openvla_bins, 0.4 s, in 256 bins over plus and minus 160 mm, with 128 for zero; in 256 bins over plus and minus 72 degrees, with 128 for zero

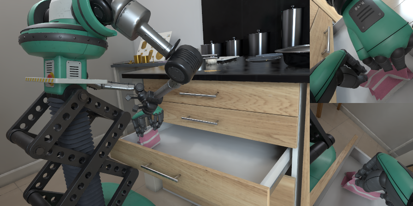R -74 153 1124, 8 96 27, -73 -13 67, 0, tips 15 35 125, 22 50 126, 3 49 126, -13 47 122, -28 49 109. L -2 128 1191, 8 97 24, -72 -11 68, 0, tips 15 -38 125, 22 -52 126, 4 -50 125, -12 -47 122, -28 -49 109. Base. Camera 955, -11 -97 -24

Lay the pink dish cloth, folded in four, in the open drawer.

158 161 110 131 127 131 0 128 128 128 128 128 128 128 128 128 128 128 128 128 128 128 158 160 109 131 126 131 0 128 128 128 128 128 128 128 128 128 128 128 128 128 128 128 128 128 128
